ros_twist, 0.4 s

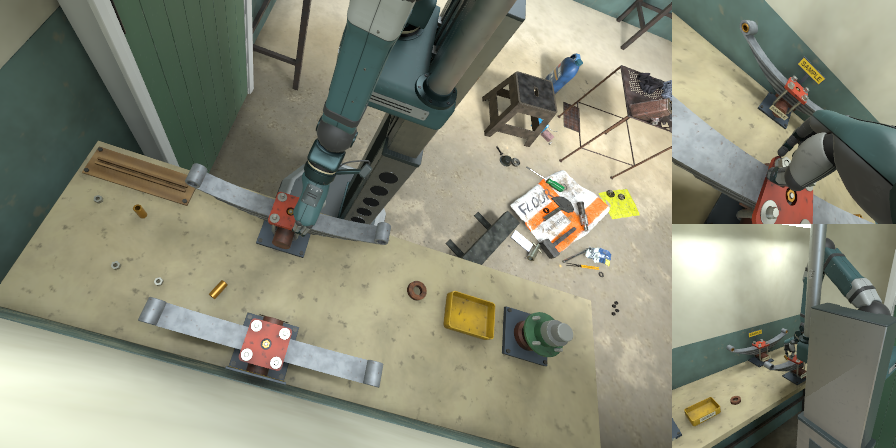R 106 441 144, 0 0 -100, 14 99 0, 11, tips 15 28 125, 15 65 126, 7 43 74. Base. Camera 112 741 866, -9 -41 -91, -95 -24 21

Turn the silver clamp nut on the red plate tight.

twist: {linear: {x: 0.067, y: 0.039, z: -0.002}, angular: {x: 0.01, y: -0.01, z: -0.14}}
gripper: {position: 0.010}
thumb: {thumb_x: -0.002, thumb_y: -0.002, thumb_z: 0.000}
index: {index_x: 0.000, index_y: -0.003, index_z: 0.000}
middle: {middle_x: 0.000, middle_y: 0.000, middle_z: 0.000}
cmd_vel: {linear: {x: 0.000, y: 0.000}, angular: {z: 0.002}}
